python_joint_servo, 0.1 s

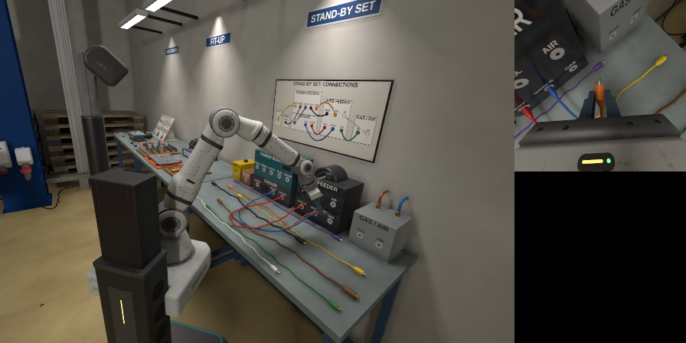R joints 60 22 101 -14 30 23, 344 -550 147, 12 -46 -88, -96 -29 2, 18. Torso joints 439. Base. Camera -637 -457 616, 93 19 -31, 23 -97 7
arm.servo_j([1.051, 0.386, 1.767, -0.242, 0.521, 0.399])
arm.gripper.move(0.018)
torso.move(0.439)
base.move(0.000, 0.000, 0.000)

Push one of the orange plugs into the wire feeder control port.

arm.servo_j([1.030, 0.359, 1.788, -0.109, 0.506, 0.155])
arm.gripper.move(0.000)
